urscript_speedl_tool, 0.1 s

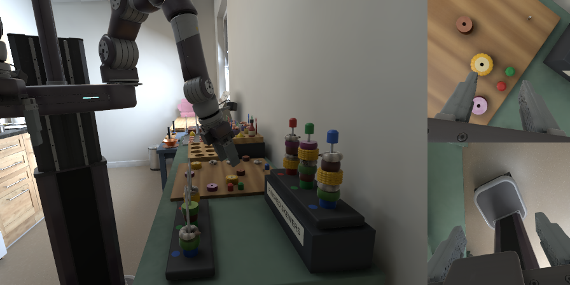R -424 86 452, 0 100 0, -94 0 -34, 94. L 36 207 665, 34 92 20, 49 1 -87, 55. Base. Camera 317, -1 23 97, 100 4 0

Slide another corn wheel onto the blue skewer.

speedl(in_tool([0.000, 0.000, 0.000, 0.00, 0.00, 0.00]), a=5) # right
rq_move(0) # right
speedl(in_tool([0.048, -0.095, 0.134, 0.07, 0.02, -0.14]), a=5) # left
rq_move(106) # left
set_base([0.000, 0.000, 0.00])
